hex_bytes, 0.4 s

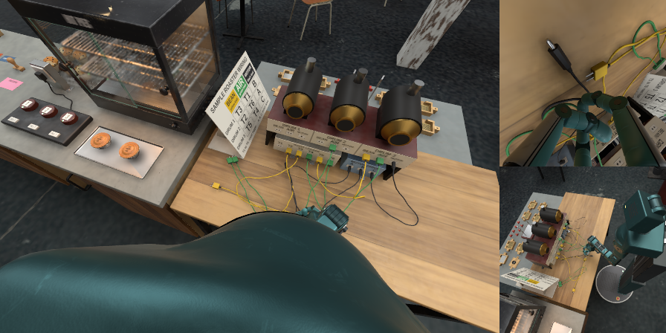R 209 820 248, -23 79 57, -29 -62 73, 12, tips 0 29 105, 6 3 148, -6 3 148. Base. Head 19 60. Camera 851, 0 87 50, 100 0 0

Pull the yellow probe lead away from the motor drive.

7F17A37B87FC8287CDEE98007FF7EB800800800800800800800800800800800
